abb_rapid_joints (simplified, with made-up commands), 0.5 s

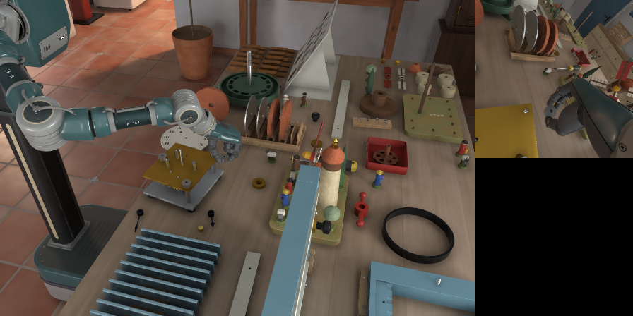R joints 64 36 -68 72 75 -54 -12, 674 -123 907, -1 -1 -100, 75 66 -1, 17, tips 15 29 124, 24 63 126, 6 60 125, -10 42 56, -22 42 51. Torso joints 732. Base. Camera 952 -994 1622, -21 76 -62, 97 25 -2
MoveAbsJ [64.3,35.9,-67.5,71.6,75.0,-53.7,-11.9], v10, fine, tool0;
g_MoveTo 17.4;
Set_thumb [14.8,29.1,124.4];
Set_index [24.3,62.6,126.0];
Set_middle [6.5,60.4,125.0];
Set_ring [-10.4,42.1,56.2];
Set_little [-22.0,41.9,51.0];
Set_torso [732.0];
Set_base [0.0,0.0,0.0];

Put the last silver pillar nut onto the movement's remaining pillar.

MoveAbsJ [65.4,36.8,-65.8,73.2,91.9,-63.2,-41.1], v150, fine, tool0;
g_MoveTo 2.7;
Set_thumb [16.1,40.4,121.6];
Set_index [22.9,54.9,123.8];
Set_middle [6.1,55.8,123.6];
Set_ring [-10.2,42.0,56.4];
Set_little [-21.6,41.9,50.8];
Set_base [0.0,0.1,0.0];
